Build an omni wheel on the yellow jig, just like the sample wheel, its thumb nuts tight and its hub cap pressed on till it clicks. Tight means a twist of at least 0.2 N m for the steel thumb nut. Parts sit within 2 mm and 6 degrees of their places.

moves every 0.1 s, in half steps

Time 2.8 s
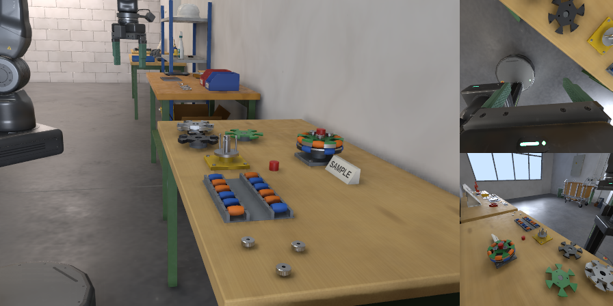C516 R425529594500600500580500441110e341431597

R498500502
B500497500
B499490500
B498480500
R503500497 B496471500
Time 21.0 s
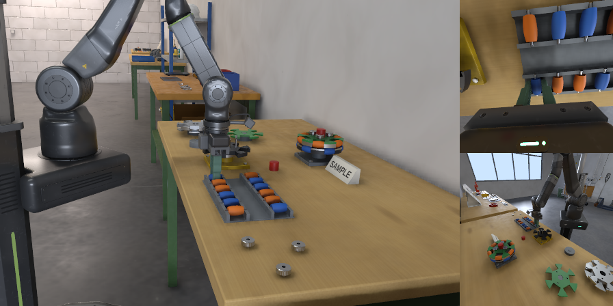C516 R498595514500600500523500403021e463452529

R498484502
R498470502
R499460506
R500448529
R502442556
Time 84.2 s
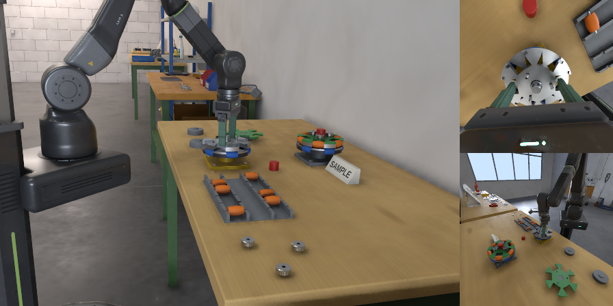C516 R505580559500600500471500404088e450447552

R505462485500494500500
R514458466500486500460
R526466438500478500460
R535482414500472500460
R540500402500468500500
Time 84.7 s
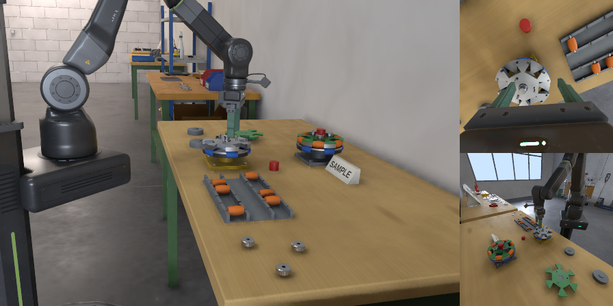C516 R511571547500600500486500401088e448444543

R540514402500468500500
R539532406498468500460
R535544414498470498500
R527554434498474498500
R516558456498478500500
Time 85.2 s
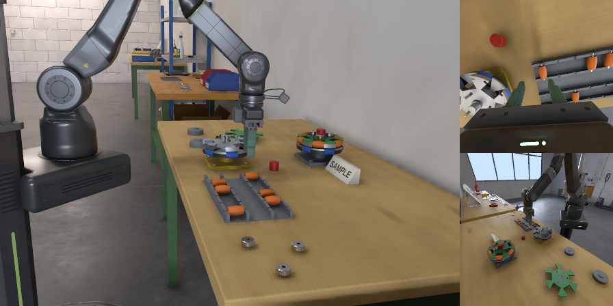C516 R521581523500600500515500401047e462451533

R509550477498484500500
R502534490500490500500
R498516500
R498504502
hold
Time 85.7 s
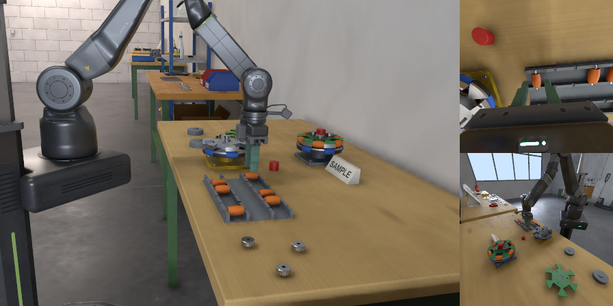C516 R522589520500600500523500403034e468456532

R498500500
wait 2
R498510500
R498520500
R500522500
R500518502
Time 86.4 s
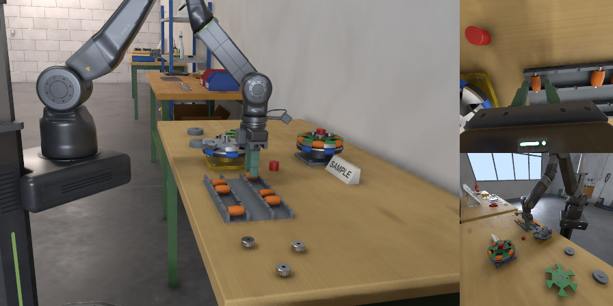C516 R522593520499600500523500403034e470459532

R498514502
R496508499
R498502500
hold
R498498500500500498482
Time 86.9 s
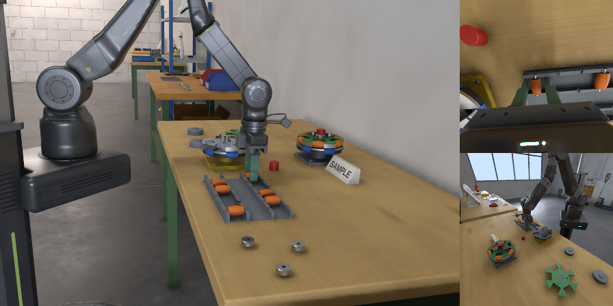C516 R522595520500600500523500403034e472460532

hold
hold
hold
hold
hold
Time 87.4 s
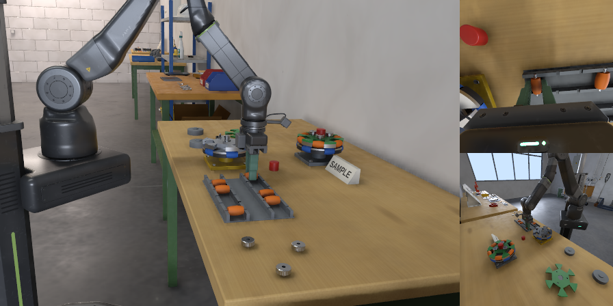C516 R522595520500600500523500403021e472460532

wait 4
R500498500
hold
hold
hold
R498492500
R498482500
R498470500
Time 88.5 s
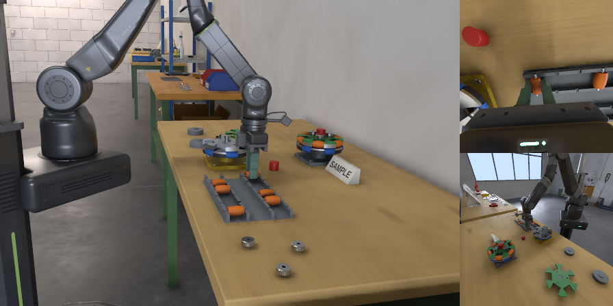C516 R523593520500600500523500403021e471459532

R497458505500502500500
R492442525500510500500
R485434548500516502500
R481438569500520502500
R478448583500524500500
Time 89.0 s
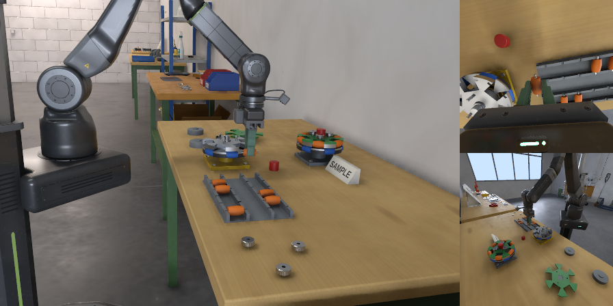C516 R520579529500600500512500401021e460450537

R476458591500524500500
R475466593500524500500
R475474595500524500500
R475480597502524500500
R475490597502524500500
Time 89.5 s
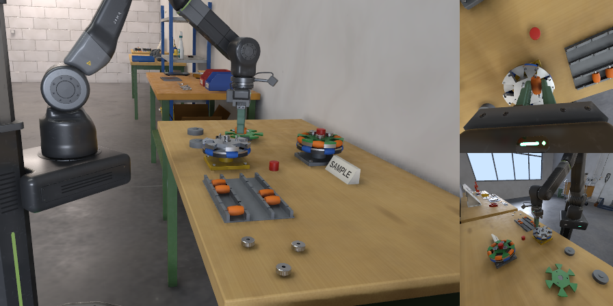C516 R514570555500600499489499401021e450446548

R475500595500522500500
R478512581500518500500
R484522562502516498500
R490526535502512498500
R495524515502506500500
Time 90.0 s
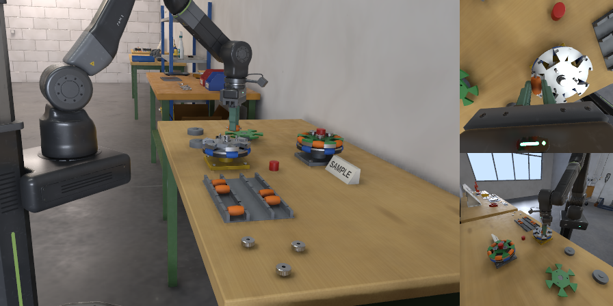C516 R510574574500600500473500404021e449448557

R497516503
hold
R498498500
hold
hold
R496506499500502500500
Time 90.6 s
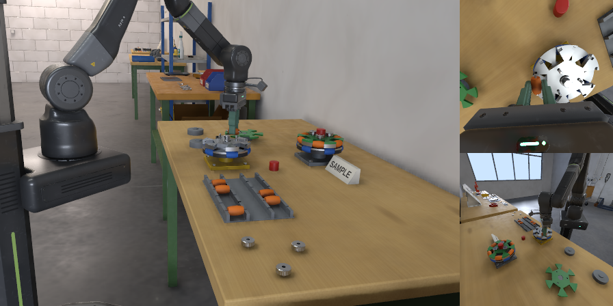C516 R510577575500600500472500404021e450449558

R494514499
R494516499
R496516499
R498514500
R498510500500502498515
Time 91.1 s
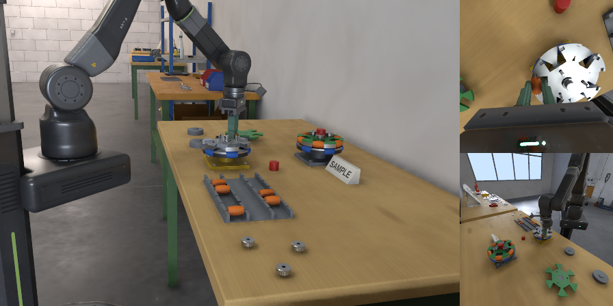C516 R510581575500600500471500404021e452451560

R498504500500502498505
R498500500500500500500
hold
R497498495
hold
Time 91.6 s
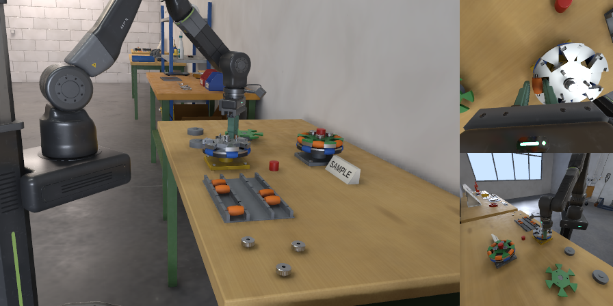C516 R509582575500600500471500404026e453451560

hold
hold
hold
hold
R498492500
R498484500
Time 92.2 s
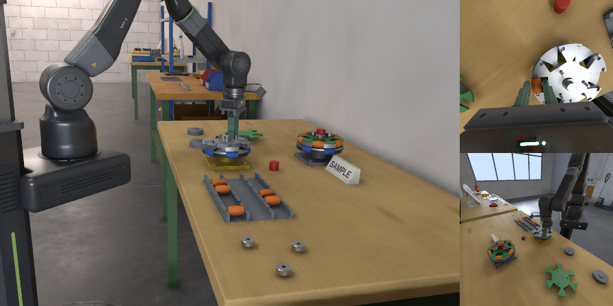C516 R510581575500600500471500404026e452451560

R498476500
R497470495500500500508
R494462480500496500500
R493458459500490500500
R489466430500484500500
